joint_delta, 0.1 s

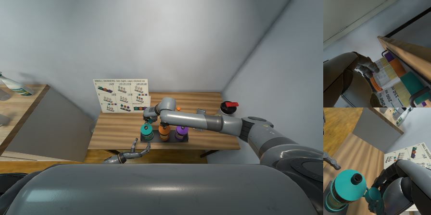R joints 37 35 -74 108 40 -46 5, 422 71 1008, 1 0 -100, 27 96 0, 18, tips 16 29 123, 25 66 125, 6 59 124, -14 43 57. L joints -23 32 -40 73 -23 55 -65, 303 131 893, 91 -39 -14, 40 92 0, 80, tips 17 2 124, 28 -95 125, 6 -95 125, -17 -96 121. Torso joints 910. Base. Head 0 58. Camera 119 0 1650, 53 0 -85, 0 -100 0

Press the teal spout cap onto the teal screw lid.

R492481497544456453548486t505532487i498477492m500487494r500499501 L500500500500500499500501t500500500i500500500m500500500r500500500 B500500500
